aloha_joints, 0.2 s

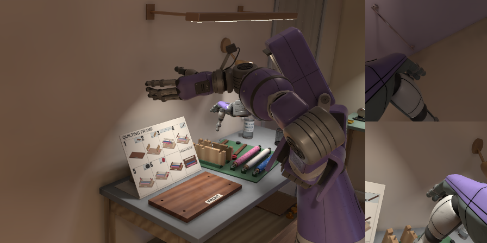R joints 97 78 -83 122 20 -86 100, 506 -424 260, 49 -25 -83, 51 -70 51, 96, tips 15 -12 123, 21 106 124, 4 106 125, -13 107 122. L joints 33 123 24 132 -112 69 1, 408 301 589, 96 -27 -1, -26 -93 28, 96, tips 15 12 123, 21 -106 124, 4 -106 125, -13 -107 122. Torso joints 516. Base. Camera -84 1256 805, 39 -87 -30, -90 -42 4
[0.583, 2.149, 0.412, 2.307, -1.959, 1.207, 0.018, 1.00, 0.015, 0.012, 0.123, 0.021, -0.106, 0.124, 0.004, -0.106, 0.125, -0.013, -0.107, 0.122, 1.688, 1.355, -1.453, 2.123, 0.357, -1.508, 1.754, 1.00, 0.015, -0.012, 0.123, 0.021, 0.106, 0.124, 0.004, 0.106, 0.125, -0.013, 0.107, 0.122, 0.516, 0.000, 0.000, 0.000]

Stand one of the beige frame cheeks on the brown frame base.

[0.601, 2.149, 0.417, 2.302, -1.947, 1.211, 0.007, 1.00, 0.015, 0.012, 0.123, 0.021, -0.106, 0.124, 0.004, -0.106, 0.125, -0.013, -0.107, 0.122, 1.768, 1.372, -1.539, 2.132, 0.415, -1.595, 1.877, 1.00, 0.015, -0.012, 0.123, 0.021, 0.106, 0.124, 0.004, 0.106, 0.125, -0.013, 0.107, 0.122, 0.513, 0.000, 0.000, 0.000]
